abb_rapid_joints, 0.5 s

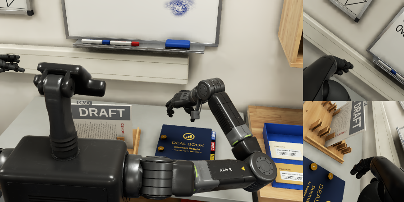R joints 54 62 -28 108 89 -74 -43, 486 -286 1075, 41 -6 -91, 32 94 8, 70, tips 15 4 125, 24 89 126, 6 89 126, -10 40 66, -21 39 60. L joints 45 46 11 107 65 -77 74, 527 340 1252, 50 -81 -30, -85 -52 -1, 96, tips 15 12 123, 21 -106 124, 4 -106 125, -13 -107 122, -28 -104 102. Torso joints 303. Base. Camera -687 -277 1823, 86 8 -50, 9 -100 -1
T_ROB_R: MoveAbsJ [54.4,62.1,-28.0,108.1,89.3,-74.4,-42.7], vmax, fine, tool0;
T_ROB_R: g_MoveTo 69.7;
T_ROB_R: Set_thumb [14.7,4.3,124.8];
T_ROB_R: Set_index [23.9,88.9,125.6];
T_ROB_R: Set_middle [6.3,89.1,125.8];
T_ROB_R: Set_ring [-9.9,40.1,65.9];
T_ROB_R: Set_little [-21.4,38.7,59.5];
T_ROB_L: MoveAbsJ [45.3,45.6,11.0,107.4,65.5,-76.6,74.4], vmax, fine, tool0;
T_ROB_L: g_MoveTo 96.0;
T_ROB_L: Set_thumb [15.0,12.0,123.1];
T_ROB_L: Set_index [21.1,-105.7,124.2];
T_ROB_L: Set_middle [4.0,-106.2,125.3];
T_ROB_L: Set_ring [-12.6,-106.9,121.5];
T_ROB_L: Set_little [-28.1,-104.4,102.2];
Set_torso [302.6];
Set_base [0.0,0.0,0.0];

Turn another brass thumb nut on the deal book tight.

T_ROB_R: MoveAbsJ [54.1,62.6,-27.5,108.5,89.5,-74.0,-43.2], vmax, fine, tool0;
T_ROB_R: g_MoveTo 69.8;
T_ROB_R: Set_thumb [14.8,4.4,124.8];
T_ROB_R: Set_index [23.9,89.1,125.6];
T_ROB_R: Set_middle [6.3,89.3,125.9];
T_ROB_R: Set_ring [-10.0,40.0,65.9];
T_ROB_R: Set_little [-20.7,38.6,58.7];
T_ROB_L: MoveAbsJ [45.3,45.6,10.9,107.4,65.5,-76.7,74.5], vmax, fine, tool0;
Set_base [0.0,-0.1,0.0];
